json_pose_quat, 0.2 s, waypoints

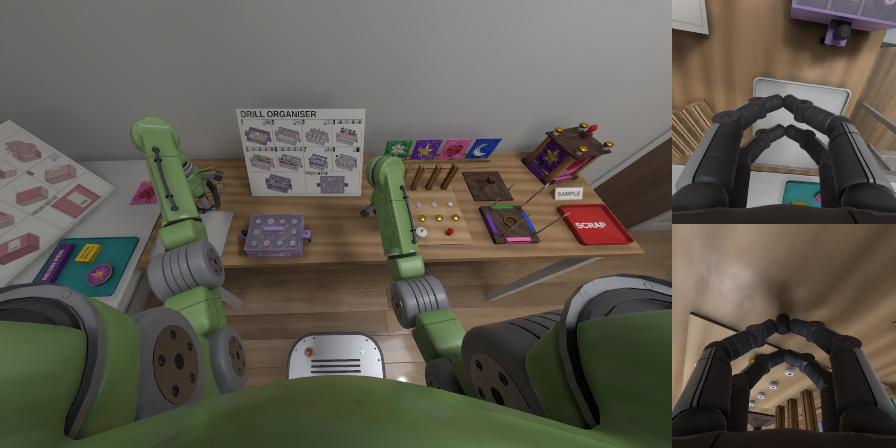R 535 -181 35, 13 -21 -97, 83 56 -1, 10, tips 18 -13 146, 18 12 146, -18 5 143, -18 -5 143. L 524 385 119, 1 0 -100, -99 -11 -1, 0, tips 19 5 146, 18 -8 146, -18 -5 146, -18 8 146. Base. Camera 102 -1 687, 52 -1 -85, -2 -100 0
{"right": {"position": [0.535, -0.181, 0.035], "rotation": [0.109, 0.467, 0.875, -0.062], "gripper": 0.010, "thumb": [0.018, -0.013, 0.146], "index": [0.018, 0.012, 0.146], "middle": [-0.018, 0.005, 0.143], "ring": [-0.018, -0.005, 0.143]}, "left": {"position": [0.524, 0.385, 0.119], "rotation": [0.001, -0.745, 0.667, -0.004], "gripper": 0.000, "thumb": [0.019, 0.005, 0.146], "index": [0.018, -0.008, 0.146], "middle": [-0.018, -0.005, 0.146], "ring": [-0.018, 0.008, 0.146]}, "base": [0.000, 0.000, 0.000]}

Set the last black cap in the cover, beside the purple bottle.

{"right": {"position": [0.533, -0.134, 0.045], "rotation": [0.106, 0.507, 0.853, -0.067], "gripper": 0.000, "thumb": [0.018, 0.004, 0.138], "index": [0.018, -0.012, 0.134], "middle": [-0.018, -0.012, 0.134], "ring": [-0.018, 0.013, 0.134]}, "left": {"thumb": [0.019, 0.003, 0.145], "index": [0.018, -0.004, 0.145], "middle": [-0.018, -0.001, 0.144], "ring": [-0.018, 0.005, 0.145]}}
